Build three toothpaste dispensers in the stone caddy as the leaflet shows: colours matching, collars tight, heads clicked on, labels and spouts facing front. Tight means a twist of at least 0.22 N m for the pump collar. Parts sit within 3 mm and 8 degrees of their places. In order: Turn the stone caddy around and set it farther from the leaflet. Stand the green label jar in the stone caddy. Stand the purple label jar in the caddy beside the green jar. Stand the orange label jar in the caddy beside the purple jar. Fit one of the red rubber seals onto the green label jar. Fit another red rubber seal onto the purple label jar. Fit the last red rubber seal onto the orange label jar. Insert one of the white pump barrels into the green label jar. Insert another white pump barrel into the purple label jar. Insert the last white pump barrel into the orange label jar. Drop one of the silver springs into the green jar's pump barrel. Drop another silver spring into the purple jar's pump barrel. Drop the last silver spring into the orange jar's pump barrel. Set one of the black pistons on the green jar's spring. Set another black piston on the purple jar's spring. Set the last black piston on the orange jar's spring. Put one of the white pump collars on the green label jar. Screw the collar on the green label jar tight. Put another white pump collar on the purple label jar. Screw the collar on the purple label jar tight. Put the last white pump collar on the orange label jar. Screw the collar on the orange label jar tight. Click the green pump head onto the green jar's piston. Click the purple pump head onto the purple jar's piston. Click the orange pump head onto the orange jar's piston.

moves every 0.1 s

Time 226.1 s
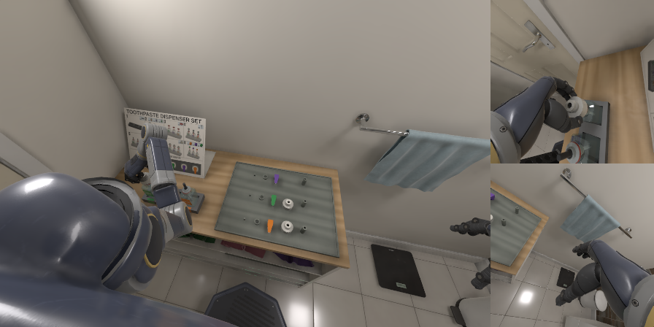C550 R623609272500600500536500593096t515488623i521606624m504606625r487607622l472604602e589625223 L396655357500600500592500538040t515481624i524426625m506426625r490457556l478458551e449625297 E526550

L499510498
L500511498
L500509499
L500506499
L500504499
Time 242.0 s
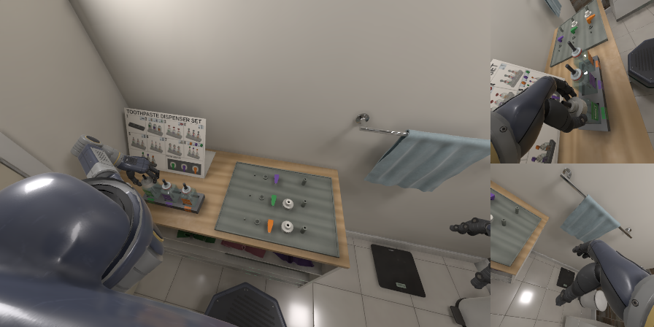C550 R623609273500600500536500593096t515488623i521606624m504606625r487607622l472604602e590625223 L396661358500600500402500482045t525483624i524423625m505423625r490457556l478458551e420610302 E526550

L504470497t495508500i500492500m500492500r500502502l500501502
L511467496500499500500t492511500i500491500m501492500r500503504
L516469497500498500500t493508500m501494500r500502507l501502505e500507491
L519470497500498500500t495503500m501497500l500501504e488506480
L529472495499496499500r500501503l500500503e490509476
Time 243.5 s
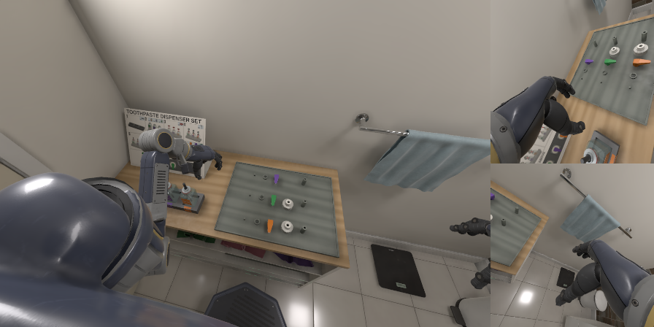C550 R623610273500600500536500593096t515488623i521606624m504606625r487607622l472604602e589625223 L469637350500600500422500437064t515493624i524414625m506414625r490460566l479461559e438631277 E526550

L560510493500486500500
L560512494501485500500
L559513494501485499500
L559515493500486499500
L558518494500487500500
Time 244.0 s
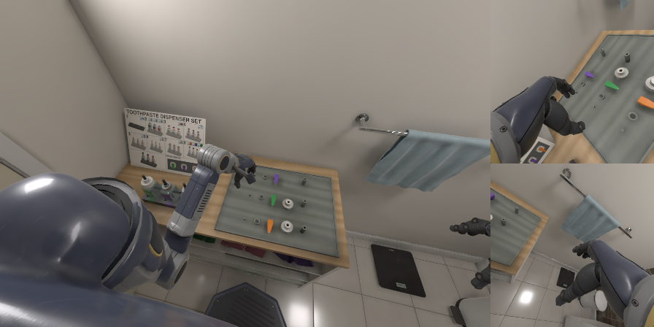C550 R622610273500600500536500593096t515488623i521606624m504606625r487607622l472604602e589625223 L503645347500600499442500418064t515493624i524414625m506414625r490460566l479461559e448634272 E526550

L557520494500487500500
L556522494500487500500
L555525495501488500500
L554527495501489499500
L551531495500490499500
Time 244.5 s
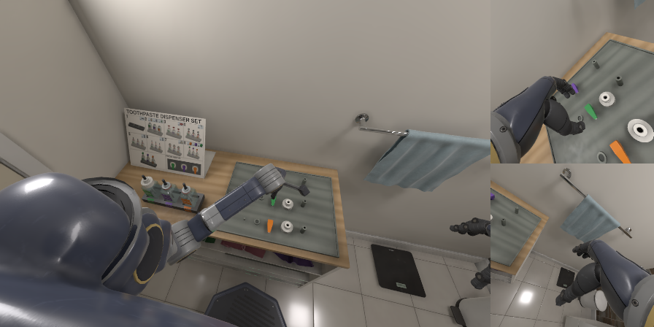C550 R622610273500600500536500593096t515488623i521606624m504606625r487607622l472604602e589625223 L534658344500600500462500408064t515493624i524414625m506414625r490460566l479461559e454631285 E526550

L546536496500491499500
L535537497500494499500
L520534498e513495511
L508523500
L501510501
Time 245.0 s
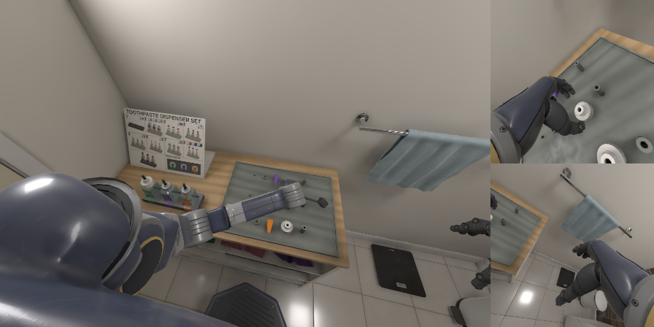C550 R622610272500600500536500593096t515488623i521606624m504606625r487607622l472604602e589625223 L548675342500600500468500405064t515493624i524414625m506414625r490460566l479461559e463628294 E526550

hold
hold
L498499500
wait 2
L497499500
hold
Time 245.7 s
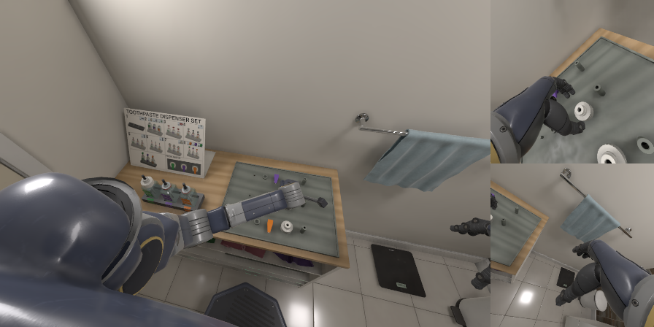C550 R622610272500600500536500593096t515488623i521606624m504606625r487607622l472604602e589625223 L548675343501600500468500405064t515493624i524414625m506414625r490460566l479461559e463628293 E526550

L498499499
hold
hold
L499511500500500501500
L499522500
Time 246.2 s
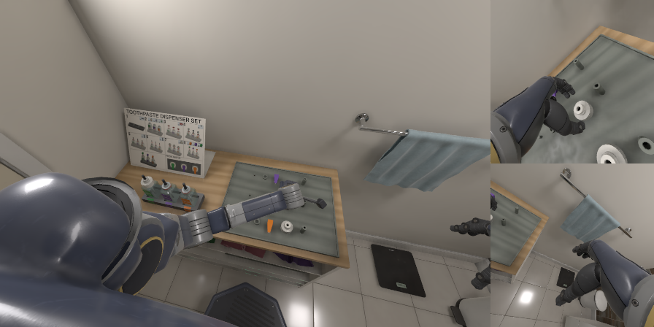C550 R622610273500600500536500593096t515488623i521606624m504606625r487607622l472604602e589625223 L548678343499600500468500405064t515493624i524414625m506414625r490460566l479461559e463628293 E526550

L498522500
L498517500
L499513500
L499509499
L499504499
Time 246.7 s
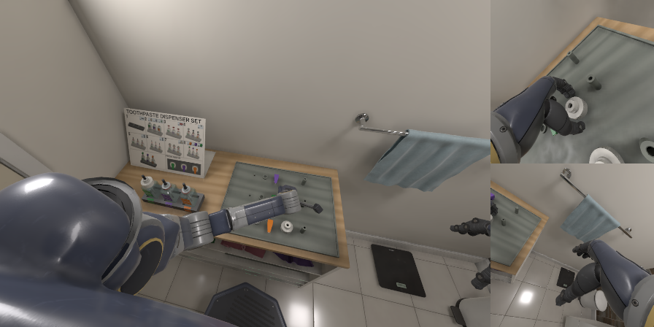C550 R622610272500600500536500593096t515488623i521606624m504606625r487607622l472604602e589625223 L547686343500600500469500405064t515493624i524414625m506414625r490460566l479461559e464628292 E526550

hold
hold
Lt500495500i500504500m500504500
Lt500487500i500512500m500512500
Lt500487500i500512500m500512500
Lt500489500i500511500m500511500
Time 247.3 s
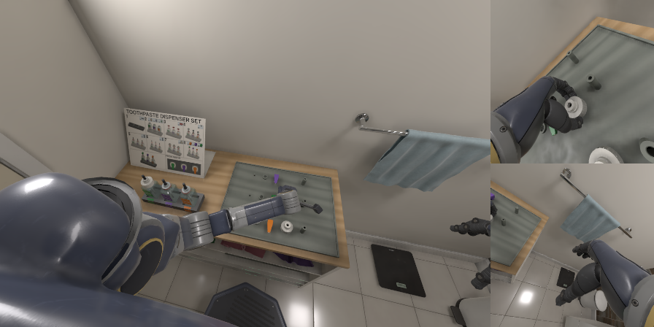C550 R622610272500600500536500593096t515488623i521606624m504606625r487607622l472604602e589625223 L548686343500600500468500405043t515482624i524424625m506425625r490460566l479461559e464628292 E526550

Lt500497500i500501500m500501500r500500499
Lt501490498i499504499m500503498r500500497l500500498
Lt501482496i499507498m500506497
Lr500500497l501500497
Lt501482496i499511498m500509498r500500497
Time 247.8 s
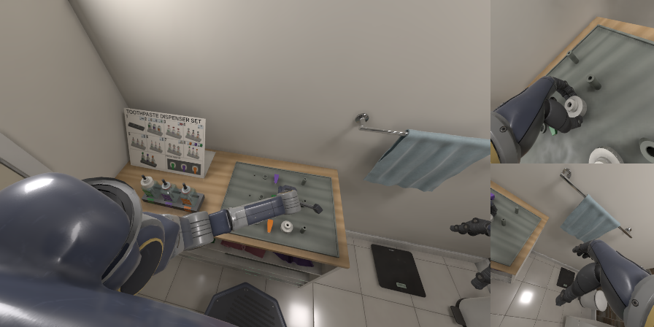C550 R622610272500600500536500593096t515488623i521606624m504606625r487607622l472604602e589625223 L548686343500600500469500405040t515480624i524424625m506425625r490460563l479461557e464628292 E526550

Lr500500497l501499498
Lr500500497l500499498
Lm500509498r500500497l500500498
Ll500500498
L498497500501499500500r500499497l500499498
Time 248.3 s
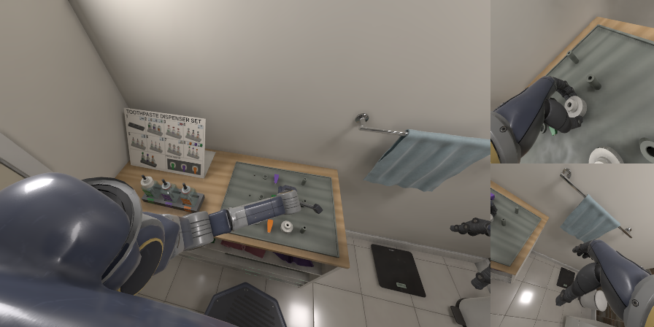C550 R622610272500600500536500593096t515488623i521606624m504606625r487607622l472604602e589625223 L547686343500600500469500405040t515480624i524425625m506425625r490460559l479460553e464628292 E526550

L493483500501496500500
L485469500500493500500
L470462501500488500500r499499499l500499499
L454462502500482500500
L445465503500479500500e484507480
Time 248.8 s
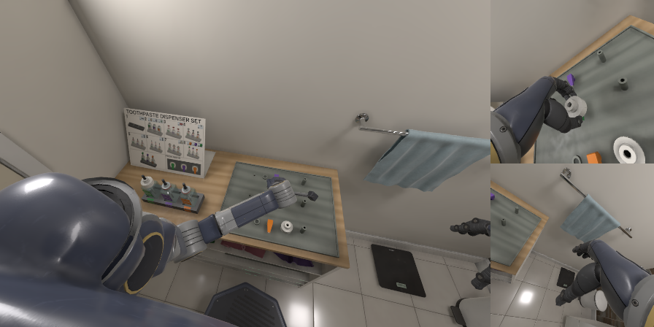C550 R622610272500600500536500593096t515488623i521606624m504606625r487607622l472604602e589625223 L532669344500600501491501400040t515480624i524425625m506425625r490459557l478458551e459631286 E526550

L441470503499477500500r500498499l500500499e486506480
L439473503499475500500
L438475503500473501500
L438477503500472501500
L438479504500471501500
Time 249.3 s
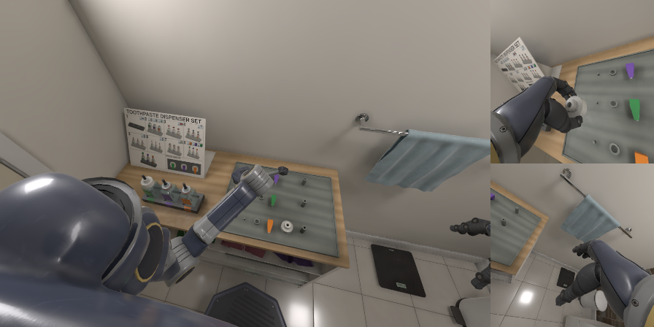C550 R622610273500600500536500593096t515488623i521606624m504606625r487607622l472604602e589625223 L499654346501600501540500408040t515480624i524425625m506426625r490457556l478458551e454634275 E526550

L437480504500471501500
L436481503500471500500
L435483503499472500500
L435484504499472501500
L435485504500473501500e492497512
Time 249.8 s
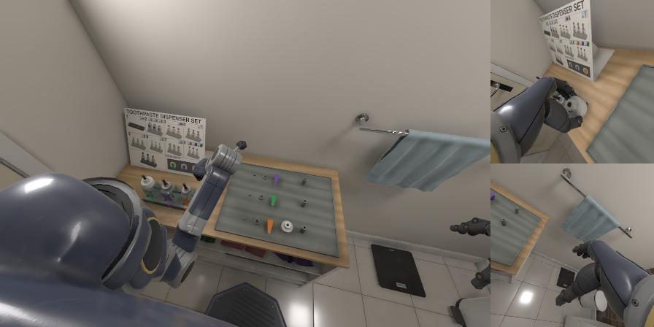C550 R623610273500600500536500593096t515488623i521606624m504606625r487607622l472604602e589625223 L464645349501600500581500442040t515480624i524425625m506426625r490457556l478458551e453634274 E526550

L435486504500474501500
L435488504500475500500
L435491503500477500500
L435495503500480501500
L439499503500484501500
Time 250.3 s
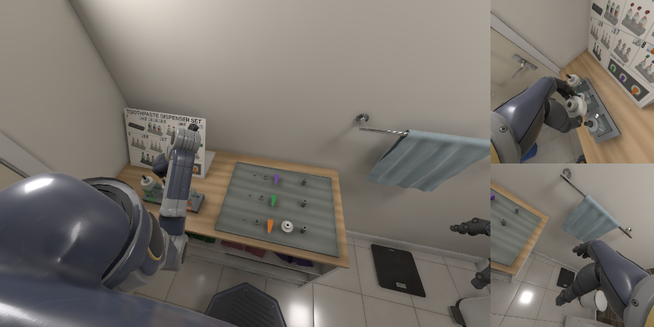C550 R623609273500600500536500593096t515488623i521606624m504606625r487607622l472604602e589625223 L429640351501600500598499481040t515480624i524425625m506426625r490457556l478458551e448632280 E526550

L452508502500490501500
L467514501
L484510500
hold
hold
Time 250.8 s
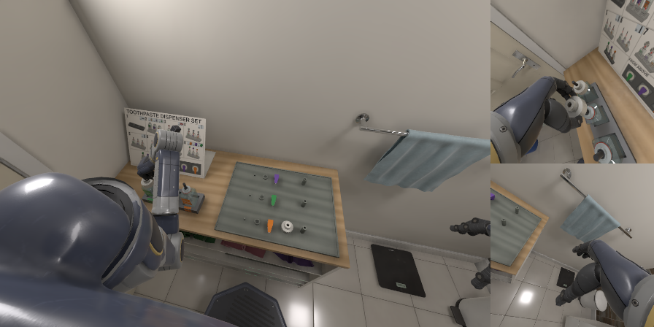C550 R623609273500600500536500593096t515488623i521606624m504606625r487607622l472604602e589625223 L417644352500600500599500487040t515480624i524425625m506426625r490457556l478458551e446632280 E526550

hold
L500500499
hold
L500500499
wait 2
L500500498
hold
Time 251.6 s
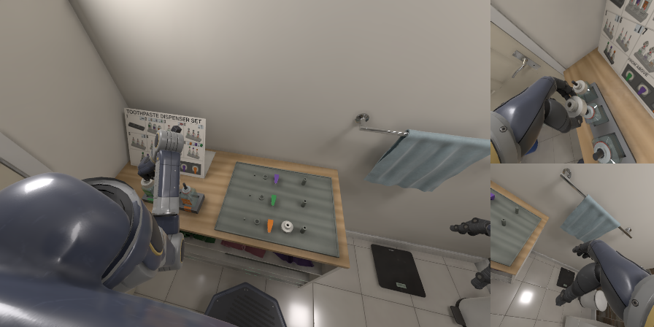C550 R623609273500600500536500593096t515488623i521606624m504606625r487607622l472604602e589625223 L417645351500600500599500487040t515480624i524425625m506426625r490457556l478458551e446632279 E526550

hold
L501502500
L502506501
L501512501
L500516500
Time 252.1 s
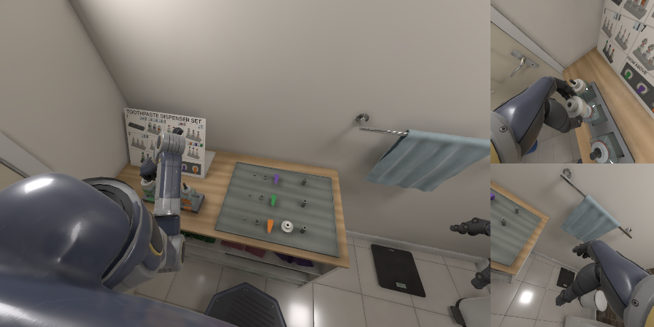C550 R623609273500600500536500593096t515488623i521606624m504606625r487607622l472604602e589625223 L418648352500600500599500487040t515480624i524425625m506426625r490457556l478458551e447632278 E526550

L500516499
L500513499
L499510499
L499508499
L500505499
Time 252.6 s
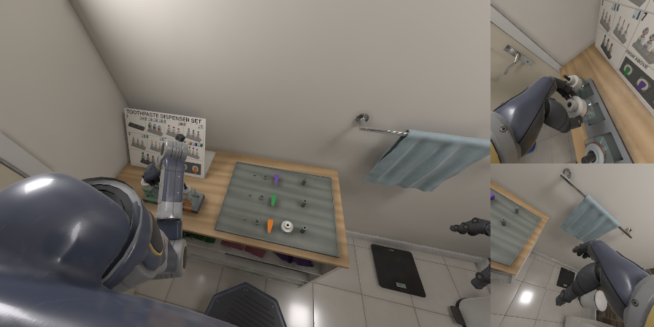C550 R623609273500600500536500593096t515488623i521606624m504606625r487607622l472604602e589625223 L418655352500600500599500487040t515480624i524425625m506426625r490457556l478458551e449633275 E526550

hold
hold
hold
L499505499
L499510499
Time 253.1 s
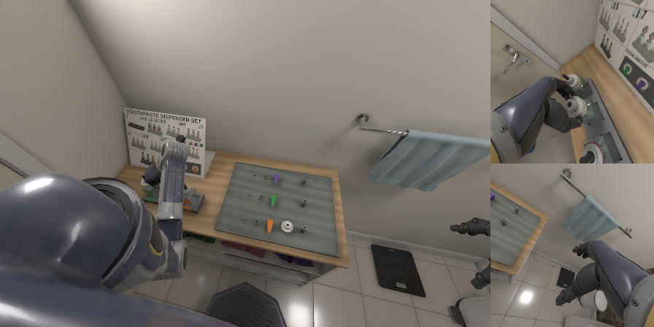C550 R623609273500600500536500593096t515488623i521606624m504606625r487607622l472604602e589625223 L418656352500600500599500486040t515480624i524425625m506426625r490457556l478458551e449633275 E526550

L499510499
L499508499
L499507499
L499505499
L500503499
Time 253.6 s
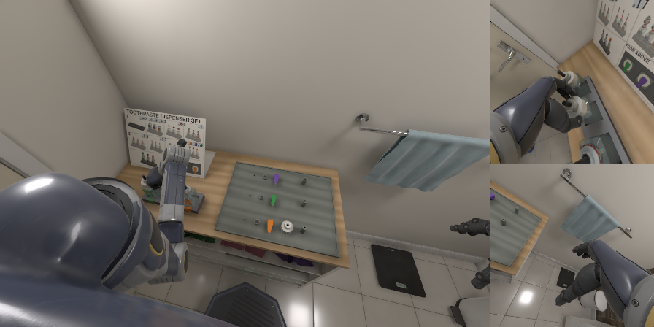C550 R623609273500600500536500593096t515488623i521606624m504606625r487607622l472604602e589625223 L417661352500600500599500487040t515480624i524425625m506426625r490457556l478458551e450634273 E526550

hold
hold
L500500500500511499500
L500501500500524499500
L500501499500537500500
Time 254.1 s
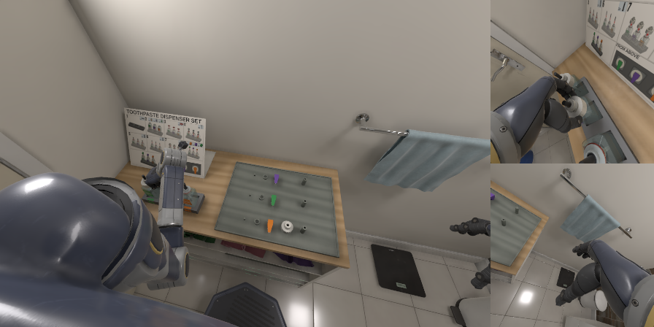C550 R623610273500600500536500593096t515488623i521606624m504606625r487607622l472604602e589625223 L417661352501600500595499470040t515480624i524425625m506426625r490457556l478458551e451634269 E526550

L500501499500546500500
L500501499500548500500
L500501499501548500500
L500501500501547500500
L499501500501547500500
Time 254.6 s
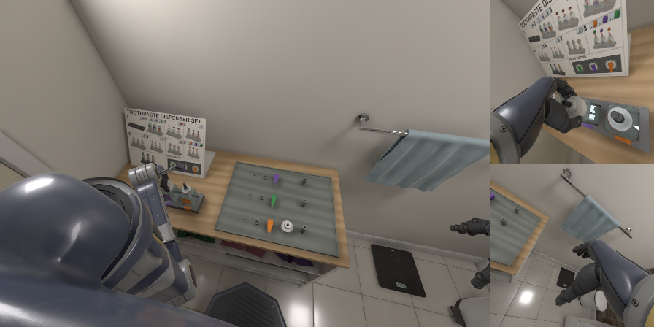C550 R623610273500600500536500593096t515488623i521606624m504606625r487607622l472604602e589625223 L417661352500600500537500407040t515480624i524425625m506426625r490457556l478458551e456635262 E526550

L499502499500549500500e481498513
L500502500500550500500
L500501500500550499500
L500501500500550499500
L500501500500550499500
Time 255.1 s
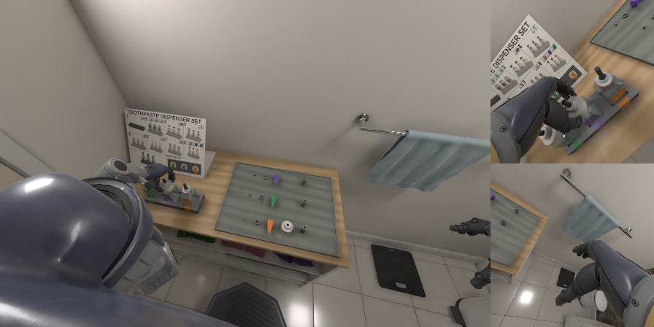C550 R623610273500600500536500593096t515488623i521606624m504606625r487607622l472604602e589625223 L417661353500600500447500415040t515481624i524425625m506426625r490457556l478458551e442632272 E526550

L501501499500550499500
L501501499500550500500
L501501499500549500500
L501501499500549500500
L501501499500550500500
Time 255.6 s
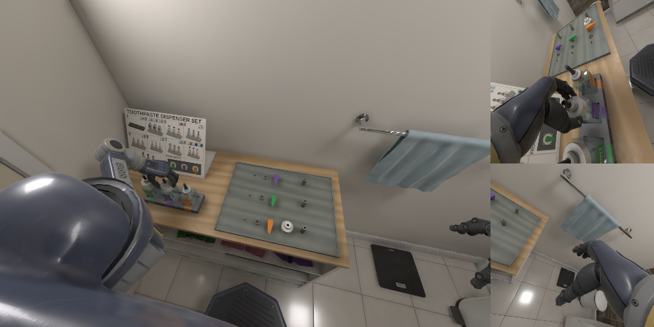C550 R623610273500600500536500593096t515488623i521606624m504606625r487607622l472604602e589625223 L418661353500600501400500492040t516481624i524425625m506426625r490457556l478458551e424621288 E526550

L501501499499549500500e481473530
L501501499499547500500e481471527
L500501499499533500500
L500501498500514500500
L500501498500503500500e497497501
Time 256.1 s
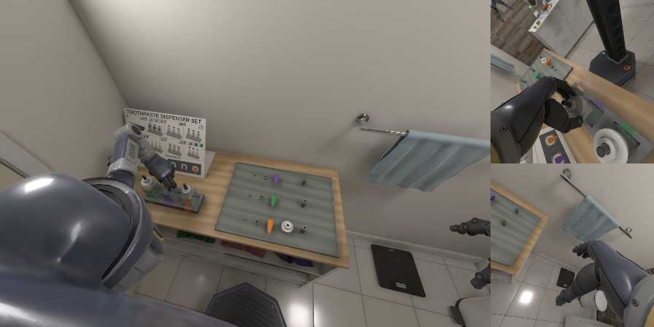C550 R623610273500600500536500593096t515488623i521606624m504606625r487607622l472604602e589625222 L418661352500600501417500556040t516481624i524425625m506427625r490457556l478458551e417611299 E526550

hold
Lt499481496m501507498
L500499499500500500500
hold
hold
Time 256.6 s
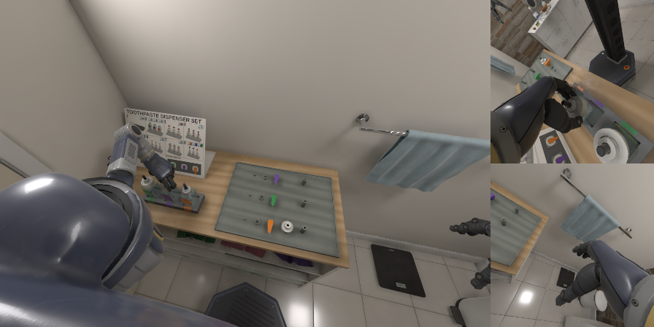C550 R623610273500600500536500593096t515488623i521606624m504606625r487607622l472604602e589625222 L418661352501600500418500557040t515481624i524425625m506426625r490457556l478458551e416610298 E526550

hold
hold
L501500499500499500500t500490498i499505499m500504499
L501501499500497500500t501500500i500500501m500501500
L500501499500490500500t500501500i500498500m500499500
L500501499500481500500t500502500i500497500m500497500
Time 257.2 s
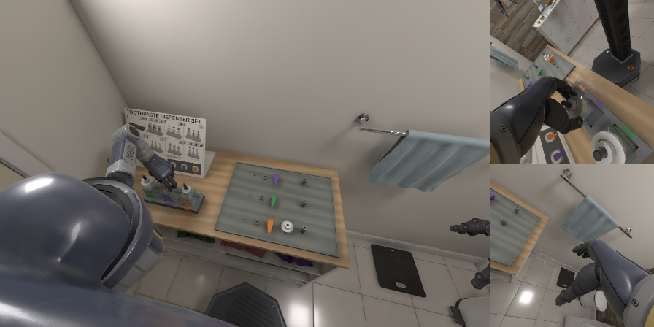C550 R623610273500600500536500593096t515488623i521606624m504606625r487607622l472604602e589625223 L418662353500600500412500547044t515483624i524424625m506425625r490457556l478458551e416611297 E526550

L500501499500466500500t500503500i500496500m500496500
L500500498500454500500t500505500i500496500m500494500r500501502l500501501
L500499498500449500500t500505500i500497500r500503504l501502505
L500499498500448500500t500503500r500501505l501501504
L500499498500448500500t500501500r500501503l501502504
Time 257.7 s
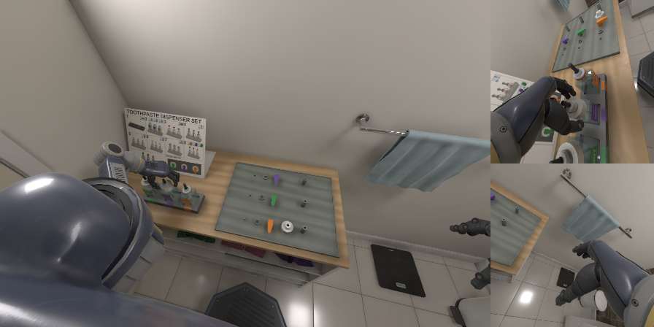C550 R623610273500600500536500593096t515488623i521606624m504606625r487607622l472604602e589625223 L418662352500600500408500460055t515489624i524419625m506419625r490459560l478460555e425624282 E526550

L500499499500448500500r500500502l500501504
L500499499500448500500r500500502l500500504
L500500499500448500500i499499500r500500502
L500500499500448500500r500500502
L501500499500448500500r500500502l501500501
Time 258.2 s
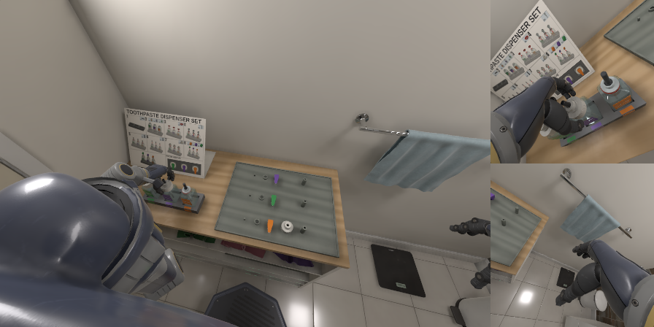C550 R623610273500600500536500593096t515488623i521606624m504606625r487607622l472604602e589625223 L417662352501600500485500401055t515489624i523418625m506418625r490459564l478461559e447634267 E526550

L501500499500450500500r500500502
L501500500500452500500
L500500500500454500500r500501501
L500500500499455501500r500501501
L500500500499454500500
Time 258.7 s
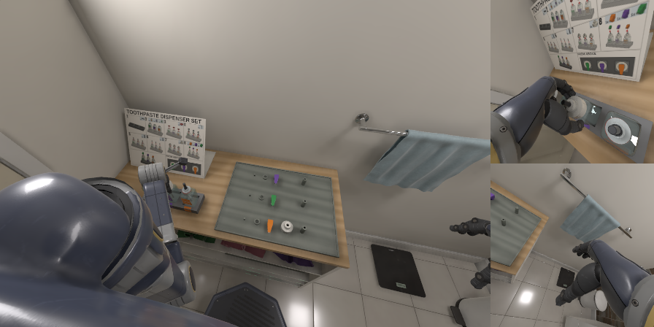C550 R623610273500600500536500593096t515488623i521606624m504606625r487607622l472604602e589625223 L417662352501600500569500427055t515489624i523418625m506418625r490460566l479461560e456635261 E526550

L500501500499452500500e480498519
L500500501499450500500
L499500500499449501500
L500500500499458501500
L500499500499478500500
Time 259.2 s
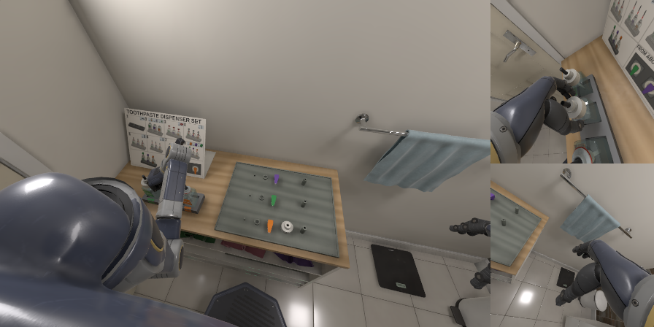C550 R623610273500600500536500593096t515488623i521606624m504606625r487607622l472604602e589625222 L417662352500600501600500503055t515489624i523418625m506418625r490460566l479461560e446633275 E526550

hold
hold
L500499498
hold
Lt500492500i500507500m500507500
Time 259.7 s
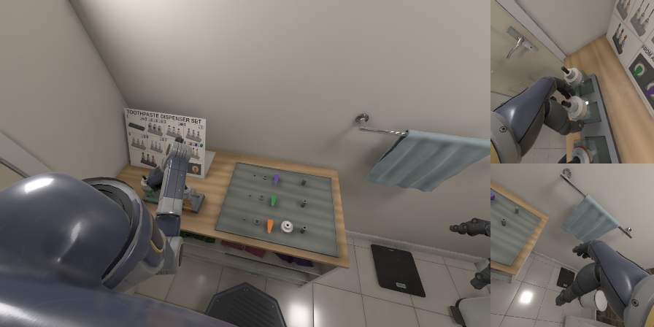C550 R623610273500600500536500593096t515488623i521606624m504606625r487607622l472604602e589625223 L417662352500600500600500505055t515488624i523418625m506419625r490460566l479461560e446632278 E526550

L500500500500501500500t500498500i500501500m500501500
L500500499500503500500t501492500i500503500m500503500r500500499l500500499
L499500499500505500500t500496500i500505500m500505500r500499500l500501500
L499500499500512500500i500505500m500505500l500501500
L500500499500522500500t500502500i500505500m500499500r500500501
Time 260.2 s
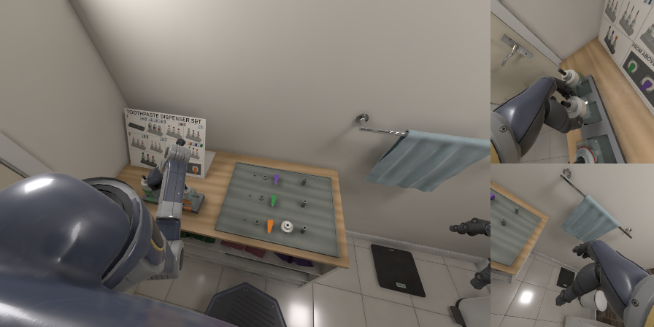C550 R623610273500600500536500593096t515488623i521606624m504606625r487607622l472604602e589625223 L417662352500600500599500490044t515483624i523424626m506424625r490459566l479462560e447633275 E526550

L500500499500533500500t500494499i500502499m500502499r500501500l500499499
L500500499500543500500t501486498i500505499m500506499r500500497l501499498
L500500499501547500500t501479496i500508499m500509498l501500497
L500500499501547500500t501482497r500500497l501500497
L500500499501546500500t500482496i499510498m499510497r500500497
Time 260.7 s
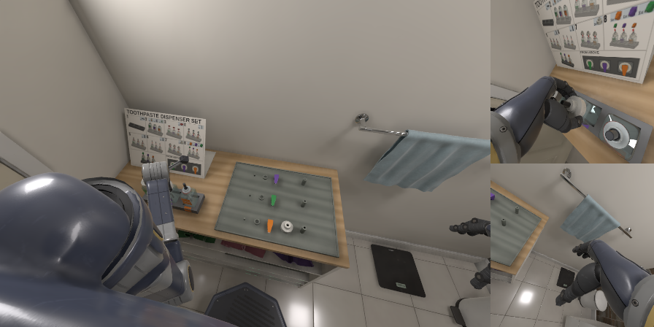C550 R623610273500600500536500593096t515488623i521606624m504606625r487607622l472604602e589625223 L418662353501600499560499420041t516481624i524425625m507425625r490460562l479461556e455635262 E526550

L500500500501546500500r500500497l501500498
L499500500501546500500r500500497l500500498
L499500500500548500500e479499512
L500500499500550500500t501481496m500508498r500499497l500500498
L500500499501551500500
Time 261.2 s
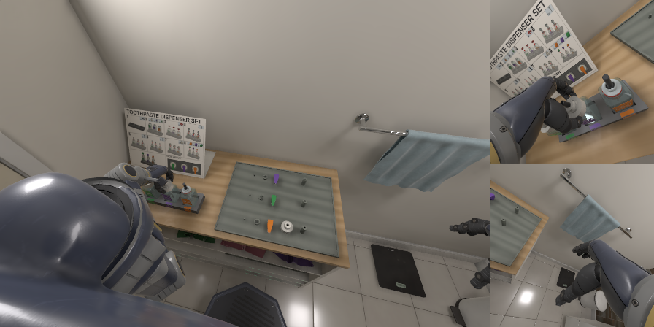C550 R623610273500600500536500593096t515488623i521606624m504606625r487607622l472604602e589625223 L418662352500600499474499404041t515481624i523426625m506426625r490459558l479461553e448634266 E526550

L500500500501551500500
L500500499500551500500r499499499l500499499e456485523
L501500499500551499500
L501500499500551499500
L501500499500551500500r500499499l500499499
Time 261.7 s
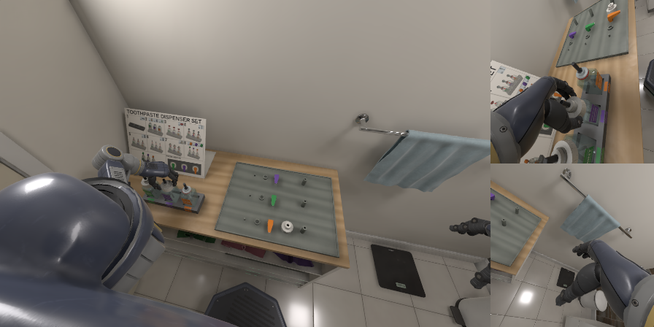C550 R623610273500600500536500593096t515488623i521606624m504606625r487607622l472604602e589625223 L418662352500600500405500468041t515481624i523425625m506426625r490458557l478460552e426626279 E526550

L501500499500550500500
L501500499500550500500
L501500499500550500500
L501500499500547500500
L500499499500529499500
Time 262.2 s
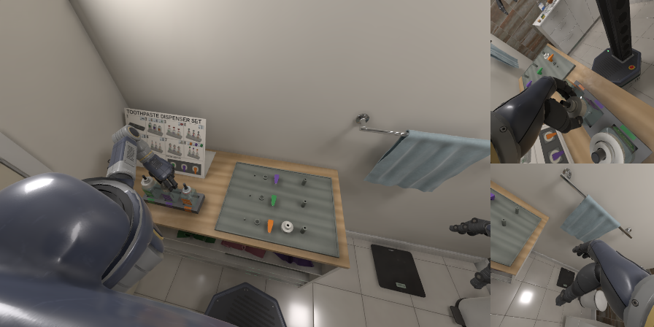C550 R623610273500600500536500593096t515488623i521606624m504606625r487607622l472604602e589625222 L418662352500600500416500554041t516481624i523425625m506426625r490458556l478459551e417612297 E526550

hold
L501500498500501500500
hold
hold
L501500499500499500500t499485497i499507499m500506498l500499500
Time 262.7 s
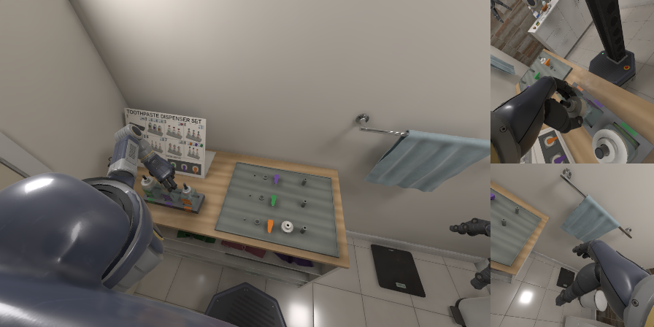C550 R623610273500600500536500593096t515488623i521606624m504606625r487607622l472604602e589625223 L418662352500600500417500556041t516481624i523425625m506426625r490458556l478459551e417610298 E526550

L501500499500497500500t500495500i500502500m500502500l500499500
L501499499500490500500t500501500i500499500m500499500l500501500
L500500499500481500500t500502500i500498500m500498500l500501500
L500500499500467500500t501502500i500496500m500497500e502515479
L500500499500454500500t501503500i500496500m500496500
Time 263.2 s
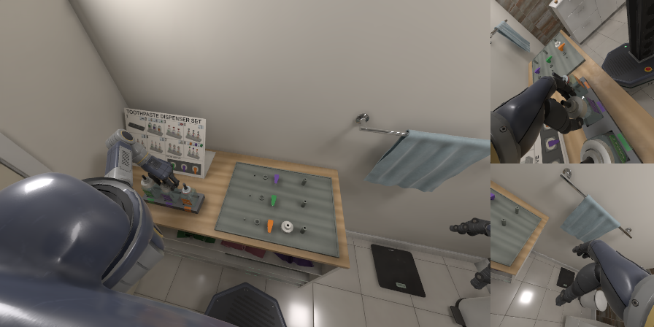C550 R623610272500600500536500593096t515488623i521606624m504606625r487607622l472604602e589625222 L418662352500600500402500519047t516485624i524422625m506423625r490458556l478459551e417614293 E526550

L500499498500449500500t500504500i500496500m500495500r500500503l500500503
L500499498500448500500i500497500r500501504l501501503
L500499499500448500500r500502507l501501506
L500499499500448500500
L500499499500448500500r500501505l501501504
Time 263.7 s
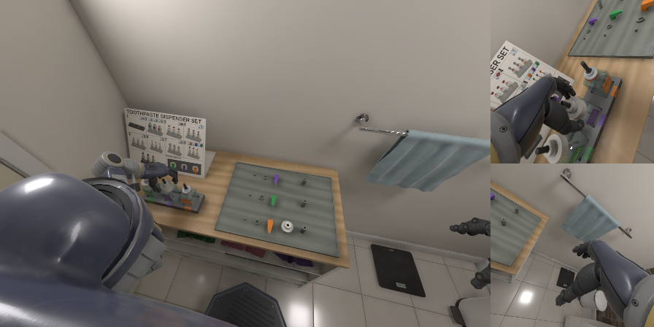C550 R623610273500600500536500593096t515488623i521606624m504606625r487607622l472604602e589625223 L418662352500600500431500427055t516488624i524419625m506418625r490460564l478460558e432629275 E526550

L500499499500448500500r500500502l500500502
L500500499500448500500r500500502
L501500499500448500500l500500501
L501500500500450500500
L500500500500452501500
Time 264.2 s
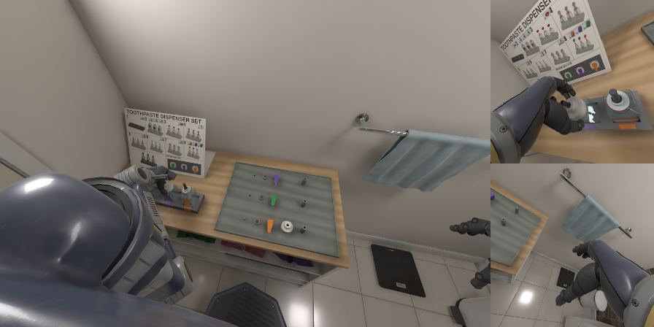C550 R623610273500600500536500593096t515488623i521606624m504606625r487607622l472604602e589625223 L417662352501600500523500403055t515488624i524419625m506418625r490460566l478461560e454635263 E526550

L500500500500454501500
L501500500500455500500
L500500500499455500500
L500501500499454500500e480498519
L500501501499452500500
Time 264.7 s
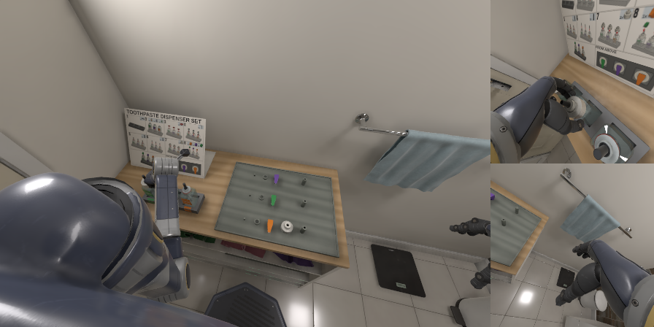C550 R623610273500600500536500593096t515488623i521606624m504606625r487607622l472604602e589625223 L417662352501600501590499456055t515488624i524419625m506418625r490460566l478461560e453635264 E526550

L499500500499449500500
L500499500499456501500
L500499499499477501500
L500499499499494500500
hold
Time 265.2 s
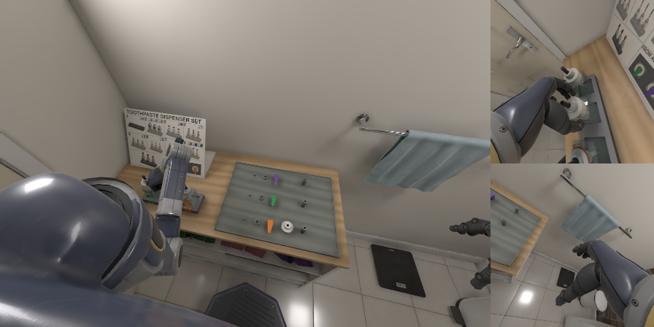C550 R623610272500600500536500593096t515488623i521606624m504606625r487607622l472604602e589625222 L417662352500600501600500505055t515488624i524419625m506418625r490460566l478461560e446632277 E526550

hold
hold
hold
L501500500
L501500500
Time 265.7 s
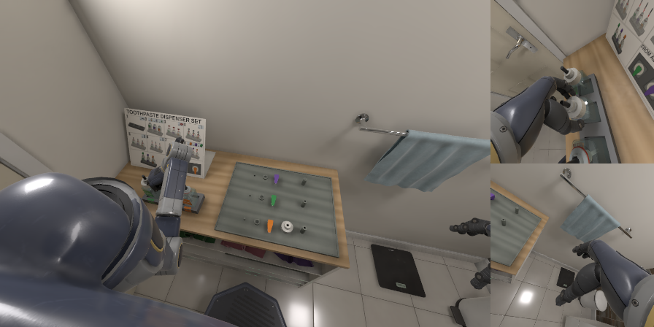C550 R623610273500600500536500593096t515488623i521606624m504606625r487607622l472604602e589625222 L418662352500600500600500504055t515488624i524419625m506418625r490460566l478461560e445632277 E526550

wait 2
Lt500493500i500507500m500506500
L499500499500501500500t500498500i500501500m500502500
L499500499500504500500t500493500i500503500m500502500r500500499l501500499
L500499499500509500500t500487498i500506499m500505499r500500497l501500497
L500499499500518500500t501481497i499510499m500509498
